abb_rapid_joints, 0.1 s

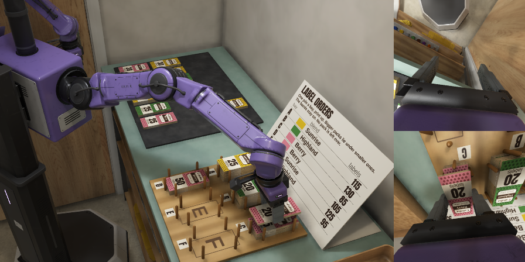R joints 151 61 -91 46 65 -85 -42, 117 -863 947, 14 -10 -98, 57 82 0, 57. L joints 168 16 31 141 -19 -48 51, 310 130 935, 0 0 -100, 26 97 0, 94. Torso joints 693. Base. Camera -640 -1158 1831, 64 46 -62, 58 -81 0
T_ROB_R: MoveAbsJ [151.4,60.8,-91.2,46.0,64.8,-85.0,-42.3], vmax, fine, tool0;
T_ROB_R: g_MoveTo 56.7;
T_ROB_L: MoveAbsJ [167.6,16.2,30.7,140.7,-19.0,-47.8,50.9], vmax, fine, tool0;
T_ROB_L: g_MoveTo 94.0;
Set_torso [693.4];
Set_base [0.0,0.0,0.0];

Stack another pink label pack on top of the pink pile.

T_ROB_R: MoveAbsJ [151.0,60.9,-90.7,46.3,64.6,-84.3,-42.7], vmax, fine, tool0;
T_ROB_R: g_MoveTo 46.7;
